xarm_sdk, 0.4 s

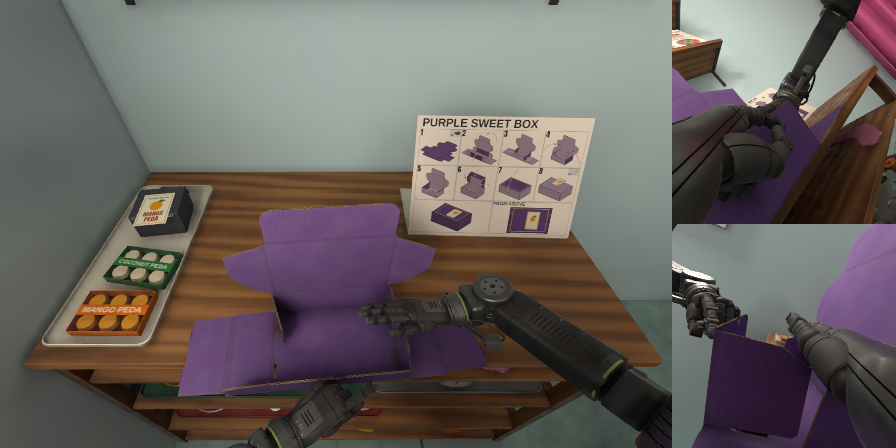R 384 -115 879, -33 58 -74, 19 81 55, 25, tips 47 87 63, 22 121 82, 3 129 85, -15 122 82, -33 101 75. L 285 -28 867, 40 -54 -74, -44 60 -67, 0, tips 28 -66 79, 24 -93 102, 5 -34 54, -8 -31 50, -19 -31 45. Base. Camera 129 0 1472, 70 -1 -72, -1 -100 0
right.set_servo_cartesian([384.3, -115.3, 879.4, 143.2, -22.5, -177.2])
right.set_gripper_position(266)
right.move_thumb(46.5, 86.9, 62.7)
right.move_index(22.4, 120.5, 81.5)
right.move_middle(3.3, 129.0, 85.4)
right.move_ring(-14.6, 121.7, 82.0)
right.move_little(-33.3, 100.9, 74.6)
left.set_servo_cartesian([284.8, -27.8, 866.6, -138.0, 0.0, -143.5])
left.set_gripper_position(0)
left.move_thumb(27.5, -65.5, 79.4)
left.move_index(24.1, -92.6, 101.8)
left.move_middle(4.7, -33.8, 54.0)
left.move_ring(-8.1, -31.3, 49.5)
left.move_little(-18.6, -31.3, 45.3)
base.move(0.0, 0.0, 0.0)

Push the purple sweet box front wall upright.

right.set_servo_cartesian([382.0, -115.5, 870.2, 143.1, -24.9, -177.5])
right.set_gripper_position(264)
right.move_index(22.0, 120.8, 81.3)
right.move_ring(-14.7, 121.1, 81.5)
right.move_little(-36.4, 100.4, 73.0)
left.set_servo_cartesian([287.2, -28.2, 867.2, -138.0, 0.0, -143.5])
left.move_thumb(27.5, -65.6, 79.3)
left.move_index(23.6, -92.7, 101.7)
left.move_middle(4.6, -32.9, 54.7)
left.move_ring(-7.9, -31.1, 49.6)
left.move_little(-17.5, -32.2, 45.9)
base.move(0.1, -0.1, 0.0)
